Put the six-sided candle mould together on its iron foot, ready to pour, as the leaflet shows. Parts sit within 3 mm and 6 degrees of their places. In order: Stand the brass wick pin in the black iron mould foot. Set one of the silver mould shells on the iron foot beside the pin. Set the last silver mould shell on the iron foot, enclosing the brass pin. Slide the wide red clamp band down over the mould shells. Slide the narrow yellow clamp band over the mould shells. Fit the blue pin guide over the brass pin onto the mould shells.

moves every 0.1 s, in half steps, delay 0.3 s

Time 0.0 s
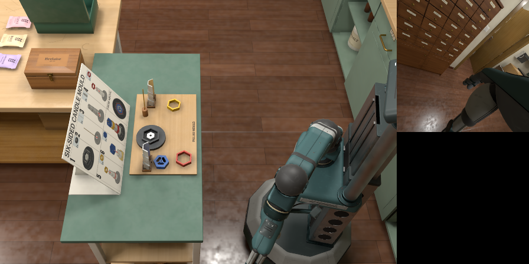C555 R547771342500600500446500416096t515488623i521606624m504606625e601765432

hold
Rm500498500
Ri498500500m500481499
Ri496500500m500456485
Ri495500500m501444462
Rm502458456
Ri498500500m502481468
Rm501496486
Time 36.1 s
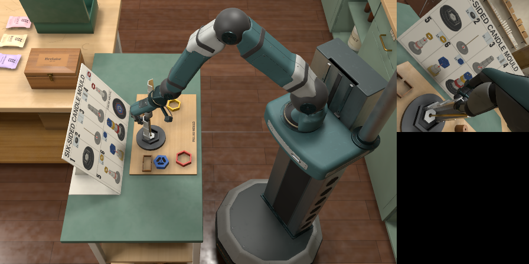C555 R452821484500599517400500499001t514538625i524553626m506554626e526693470

Rt500499500m500502500
Rt501501500
R500498500
R500488500
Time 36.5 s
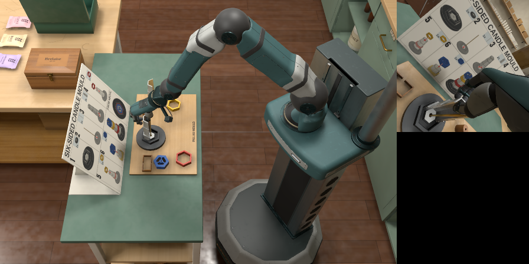C555 R452821484500599517400500499007t514535625i524557626m506557626e525693470

R500476500
R500468500
R501464497
R500452496
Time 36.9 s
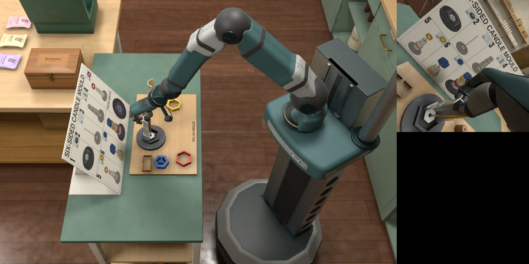C555 R452818484500599517400500499006t515536625i524557626m506558626e527691470

R500444496
R501450497
R501464497
R499482498
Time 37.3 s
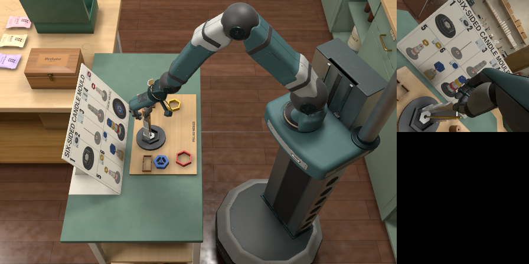C555 R452809483500599516400500498006t515536625i524557626m506558626e532685469

hold
hold
hold
R501504520504500504500t500490500i500510500m500510500
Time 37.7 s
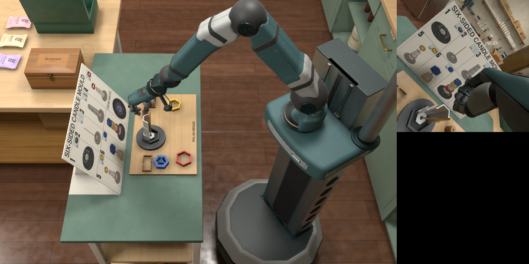C555 R452804483500599516400500498006t515536625i524557626m506558626e535683468

R502508539509500509500
R501512564513500513500
R501514582516502514500
R503518595520502513500
R502518602520502508500
